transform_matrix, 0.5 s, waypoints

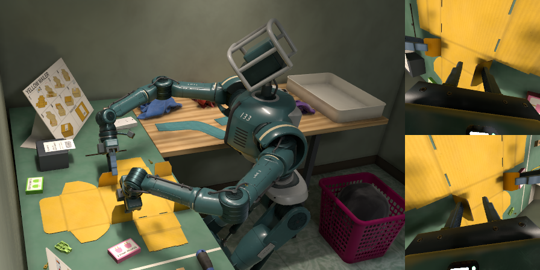R 573 -46 69, -7 57 -82, -11 81 57, 45. L 547 140 67, 8 -56 -83, -11 82 -56, 45. Base. Camera 691 1325 991, -28 -83 -48, -96 27 9
right matrix: -0.992 -0.108 -0.070 0.573 -0.129 0.813 0.568 -0.046 -0.004 0.572 -0.820 0.069; gripper: 0.045
left matrix: -0.991 -0.111 0.077 0.547 -0.135 0.819 -0.557 0.140 -0.001 -0.562 -0.827 0.067; gripper: 0.045
base: 0.000 0.000 0.000

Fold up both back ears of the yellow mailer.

right matrix: -0.992 -0.107 -0.070 0.569 -0.127 0.812 0.570 -0.014 -0.004 0.574 -0.819 0.033
left matrix: -0.991 -0.112 0.077 0.551 -0.136 0.818 -0.559 0.110 -0.001 -0.564 -0.825 0.031
